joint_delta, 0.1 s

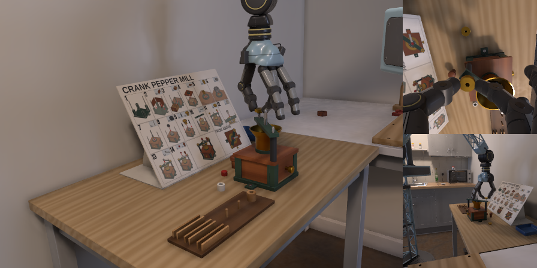R joints 2 54 41 103 -52 43 -149, 654 309 1009, 2 0 -100, -80 -60 -2, 22, tips 0 -27 176, 30 94 176, 0 17 178, -30 95 177. Torso joints 692. Base. Camera -302 478 1212, 96 0 -28, -2 -100 -6

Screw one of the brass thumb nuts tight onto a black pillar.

R498504497499497497502485t500508497i500500500m500488496r500500500 B500500500
